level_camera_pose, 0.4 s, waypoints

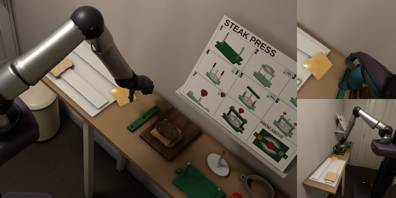R 111 1387 1117, 0 100 1, 68 -1 73, 70, tips 15 4 124, 23 89 125, 7 90 125, -10 40 66, -21 39 59. Camera 2327, 9 78 62, 99 -11 0
R528847529500600501568499573070t500500500i500500500m500500500r500500500l500500500

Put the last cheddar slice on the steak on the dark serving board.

R522849538500600501575500566041t500516500i500483500m500484500
